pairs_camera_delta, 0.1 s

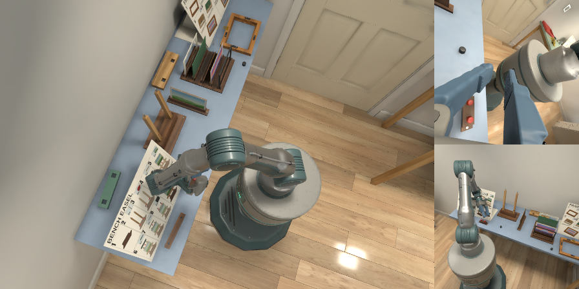R -48 93 1422, 68 -19 71, 71 44 -55, 27. Base. Camera 1525, 9 -33 -94

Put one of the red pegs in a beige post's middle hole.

position x=-15 y=+31 z=+4 rotation rx=+8.2 ry=-4.5 rz=-3.3 grip=-1 | base forward=+0 left=+0 turn_left=+0.0
